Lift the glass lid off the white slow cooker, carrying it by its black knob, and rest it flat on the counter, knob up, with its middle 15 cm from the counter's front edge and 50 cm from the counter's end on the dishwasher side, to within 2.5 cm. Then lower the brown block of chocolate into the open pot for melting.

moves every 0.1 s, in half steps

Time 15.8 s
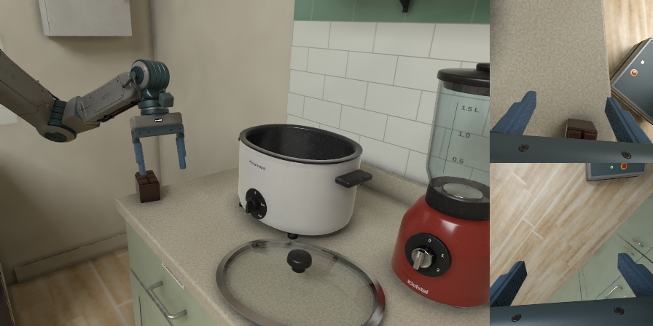C522 R423517257500600500512500599110e346415244 L453584444514595474411501454083e370566495

L430524585510508507500
L440522573510508507500
L449518560508506505503
L462512544508506503500
L473506530
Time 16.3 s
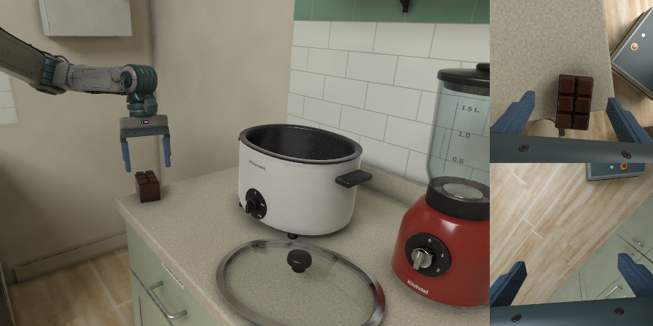C522 R423517257500600500512500599110e347415244 L441589459509598480409500458086e358538515

L484502518
hold
hold
hold
hold
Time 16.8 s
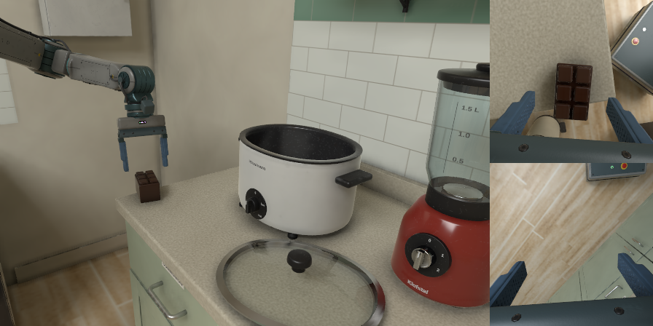C522 R423517257500600500512500599110e347415244 L439590461509598481409501459086e357530519

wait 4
L497496498
hold
hold
L497498498
hold
hold
hold
L497504498499500502497
